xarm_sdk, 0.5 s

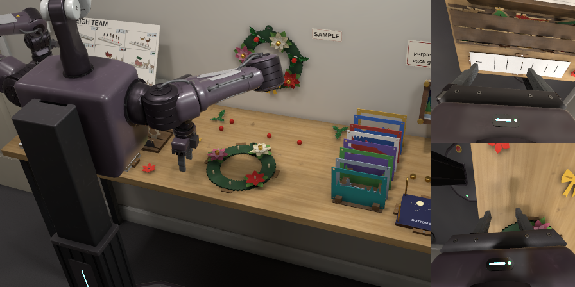R 296 -119 60, -1 9 -100, 99 11 0, 55. L 373 424 209, 0 0 -100, 0 -100 0, 110. Base. Camera -967 -913 1242, 70 38 -60, 39 -91 -11
right.set_servo_cartesian([296.3, -119.4, 59.6, 179.8, -5.4, 96.4])
right.set_gripper_position(423)
left.set_servo_cartesian([372.7, 424.0, 208.8, 180.0, 0.2, 0.0])
left.set_gripper_position(850)
base.move(0.0, 0.0, 0.0)

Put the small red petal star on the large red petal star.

right.set_servo_cartesian([286.5, 7.2, 52.0, 180.1, -0.9, 135.5])
left.set_servo_cartesian([372.6, 424.4, 208.5, 180.0, 0.1, 0.0])
base.move(0.1, 0.0, 0.0)
